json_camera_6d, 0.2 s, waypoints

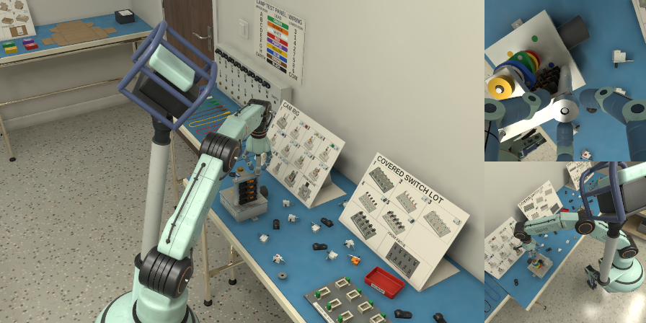R 58 28 1942, 0 84 55, 87 28 -42, 34, tips 0 -25 146, 22 12 146, -22 12 147. Base. Camera 1284, -1 -83 -55
{"arm": {"position": [0.058, 0.028, 1.942], "rotation": [0.499, -0.475, 0.725, 0.867, 0.276, -0.416], "gripper": 0.034, "thumb": [0.000, -0.025, 0.146], "index": [0.022, 0.012, 0.146], "middle": [-0.022, 0.012, 0.147]}, "base": [0.000, 0.000, 0.000]}

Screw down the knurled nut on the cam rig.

{"arm": {"position": [0.059, 0.028, 1.943], "rotation": [0.050, -0.553, 0.831, 0.999, 0.030, -0.041], "gripper": 0.035, "thumb": [0.000, -0.025, 0.146], "index": [0.022, 0.013, 0.146], "middle": [-0.022, 0.013, 0.146]}, "base": [0.000, 0.000, 0.000]}
